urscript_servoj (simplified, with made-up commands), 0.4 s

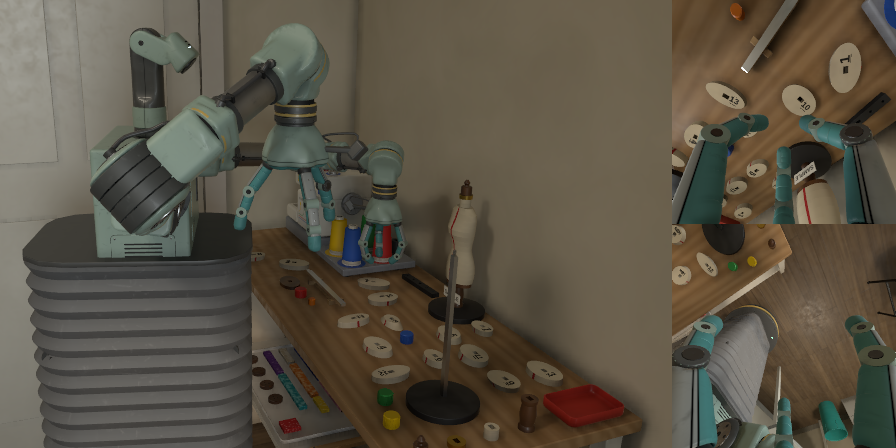R joints 171 74 -129 115 -126 160 -74, 278 -420 397, 0 0 -100, -71 -71 0, 142, tips 0 -82 147, 71 41 147, -71 41 147. L joints 83 33 -80 92 -136 120 104, 533 168 132, -1 0 -100, 7 100 0, 41, tips 0 29 146, 25 -14 146, -25 -15 146. Torso joints 309. Base. Camera 206 -1383 696, 13 95 -29, 99 -13 3
right: servoj([2.9775, 1.2879, -2.2562, 2.0007, -2.1914, 2.7912, -1.2833])
right: rq_move(0)
right: set_thumb([0.000, -0.082, 0.147])
right: set_index([0.071, 0.041, 0.147])
right: set_middle([-0.071, 0.041, 0.147])
left: servoj([1.4528, 0.5703, -1.3916, 1.6090, -2.3735, 2.0888, 1.8134])
left: rq_move(181)
left: set_thumb([0.000, 0.029, 0.146])
left: set_index([0.025, -0.014, 0.146])
left: set_middle([-0.025, -0.015, 0.146])
set_torso([0.309])
set_base([0.000, 0.000, 0.0000])

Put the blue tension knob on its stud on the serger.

right: servoj([2.9776, 1.2879, -2.2553, 2.0012, -2.1907, 2.7915, -1.2825])
left: servoj([1.3797, 0.2726, -1.4049, 1.3902, -2.4440, 2.0277, 1.9606])
left: rq_move(180)
set_base([0.000, 0.000, 0.0001])
